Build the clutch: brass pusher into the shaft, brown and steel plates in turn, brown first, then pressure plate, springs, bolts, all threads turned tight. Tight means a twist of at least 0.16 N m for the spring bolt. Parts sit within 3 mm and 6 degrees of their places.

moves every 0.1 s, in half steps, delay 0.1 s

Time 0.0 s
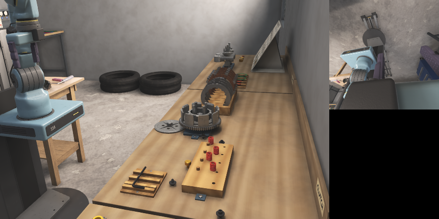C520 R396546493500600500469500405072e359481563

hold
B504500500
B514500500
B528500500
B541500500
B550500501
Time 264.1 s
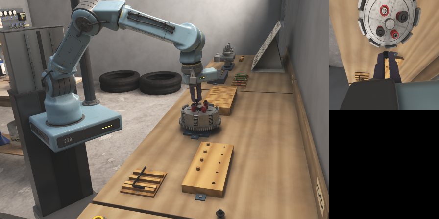C520 R526585493505600503594494534009e447517506

R523508522497450508500
R510504510499476504500
R503502502499492502500
hold
hold
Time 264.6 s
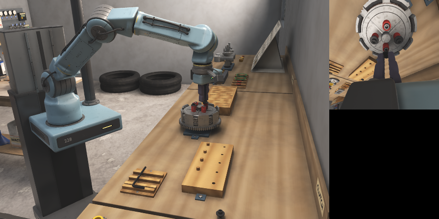C520 R530586497499600500578500563009e451520508

hold
R500504500
R500506500
R500508500
R500508500
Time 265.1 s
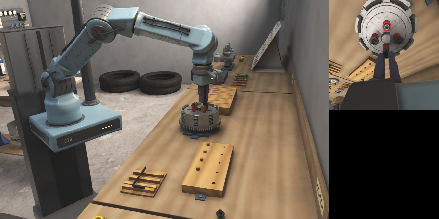C520 R530587497499600500578500563009e452521508

R500508500
R500508500
R500508500
R500506500
hold
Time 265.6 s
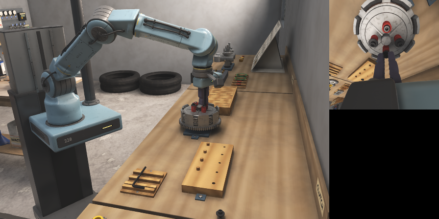C520 R530590497499600500578500563009e452521507

hold
R499498502500542500500
R498498503498586499500
R499498504498600499500
R499498504500600500500
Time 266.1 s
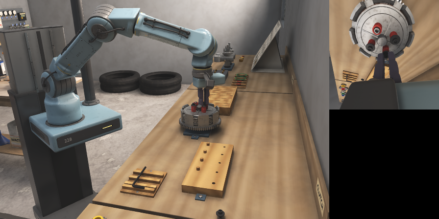C520 R530590498500600500599500517009e452520510

R502498504500600500500
R502498504500602500500
R502498504500602500500
R503498502499604502500
R503498502499606502500
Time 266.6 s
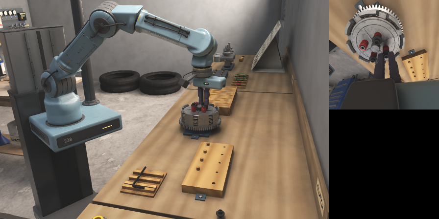C520 R531590499500600500569500428009e454517516

R503498502500606500500
R504498501500604500500
R504498501502606501500
R503498500500606500500
R504498498500608500500
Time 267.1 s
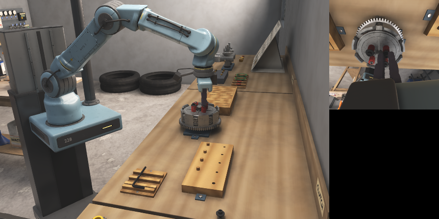C520 R532590499500600500476500403009e457516522

R504498498502610501500
R502498497502610501500e511504516
R502498497499612502500
R501498496499612502500
R500498497500610500500
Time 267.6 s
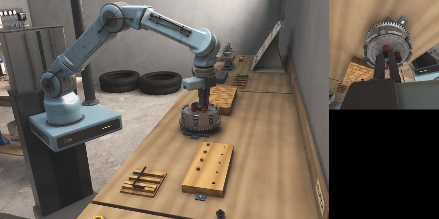C520 R532590498500600500403500474009e460517528

R500498497500610500500
R498498496500612500500
R498498496500610500500
R497498498500612500500
R497498498500612500500
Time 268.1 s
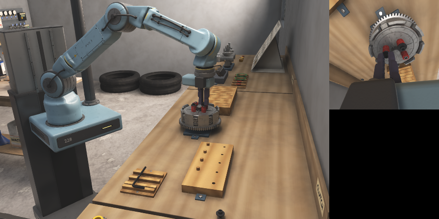C520 R532590497500600500430500571009e464518535

R496500499500612500500
R496500499500610500500
R496500502500610500500
R496500502498610499500
R496500502498614499500
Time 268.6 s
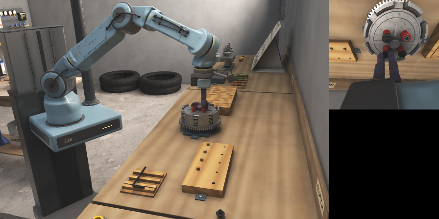C520 R531590497500600500528500596009e467520543

R496500502500614500510
R496498502500578500505
R498498499500526500500
R500500497500466500500
R502500494500416500500
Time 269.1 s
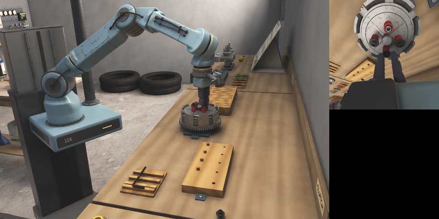C520 R530589497500600500567500574014e469521546

R504498495500394500500
R507500498500390500500
R507502500500388500500
R506500499500388500500
R506498502500388500500
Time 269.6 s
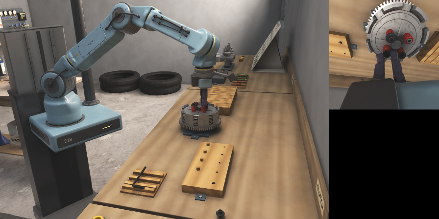C520 R532589496500600500469500595014e465519538

R506500502500390500500
R505500504500390500500
R504500505500388500500
R502500507500390500500
R501500506500388500500
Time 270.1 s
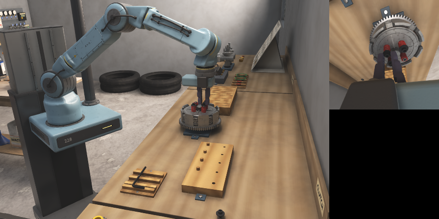C520 R533589498500600500402500520014e462518531

R500498507500388500500
R500498507500390500500
R498500506500390500500
R495502504500390500500
R495500504500390500500
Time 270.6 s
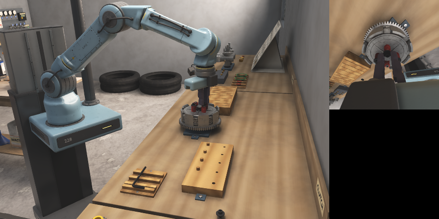C520 R532589499500600500435500424014e459517525

R495500504500390500500
R493500502500392500500
R493500500498396499500
R494500498498396499500
R494500498500394500500
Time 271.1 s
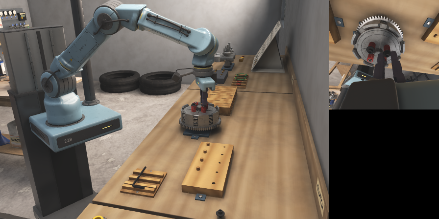C520 R531589499500600500531500405014e455516519

R494500498500392500500e487504468
R495500496500396500500
R496500495501398498500
R499500494501398498500
R498500493500398500500
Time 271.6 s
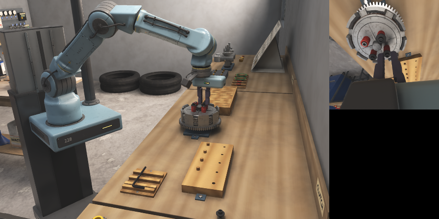C520 R530589498500600500597500475014e452518512

R499500494500398500500
R502500494500400500500
R504500495500400500500
R504502498501422498486
R503502500501464498500
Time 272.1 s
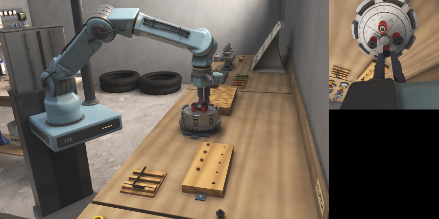C520 R530589497500600500580500560014e451521507

R503500500500492500500
hold
R500500500
hold
hold
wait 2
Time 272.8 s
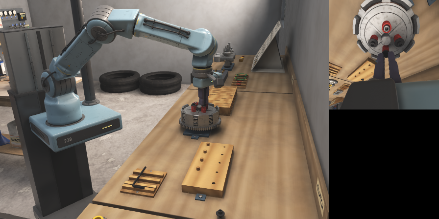C520 R530590497500600500577500563009e452521507

R499500502500542500500
R499500502500586500500
R499502504500602500500
R499502504500602500500
R500502503499600502500
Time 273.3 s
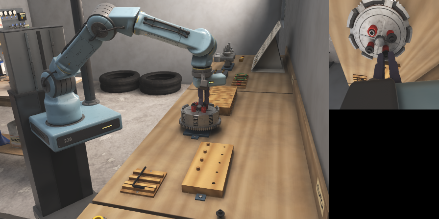C520 R530590498501600500600499498009e452519511

R500502503499602502500
R502502504500602500500
R502502504502604501500e507498515
R503502502502606501500
R503502502500606503500
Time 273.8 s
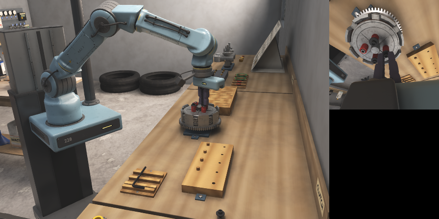C520 R531589499500600500553500415009e454517516

R503502502499604502500
R504502501500606500500
R504502501502606501500
R503502500502606501500
R504502498500610500500
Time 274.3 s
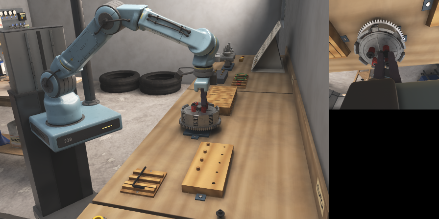C520 R532589499500600500456500410009e457516523

R504502498500612503500
R502502497502612501500
R502502497500610500500
R500502497500610500500
R500502497500610500500
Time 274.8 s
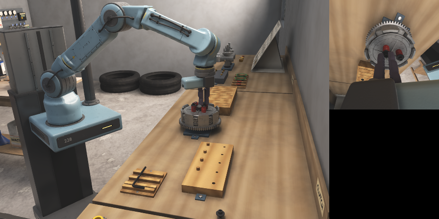C520 R532589498500600500400500494009e461517530

R500502497500612500500
R498502496502612501500
R497502498500610500500
R497504498500610500500
R496504499500610500500
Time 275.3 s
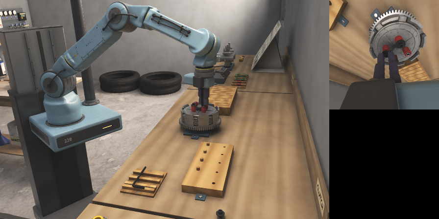C520 R532589497500600500447500585009e464518537

R496504499500610500500
R497504500500612500500
R496504502500612500500e509506524
R496504502500614500500
R496504502500612500510
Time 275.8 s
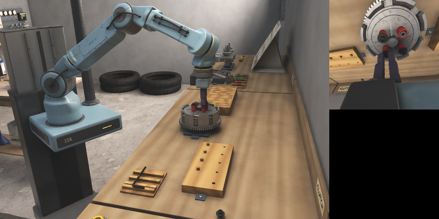C520 R531589497500600500548500588009e467520544

R496502502498578499505
R497502500500526500500
R500502497500466500500
R502500494500416500500
R504498495500394500500
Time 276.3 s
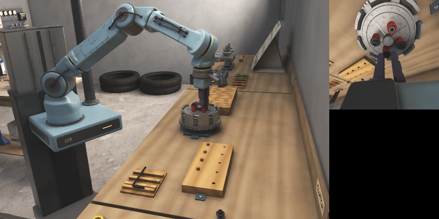C520 R530590497500600500552500586014e467520544

R507500498500388500500
R507500500500388500500
R507498500500390500500
R506500502500388500500
R505502504502388501500
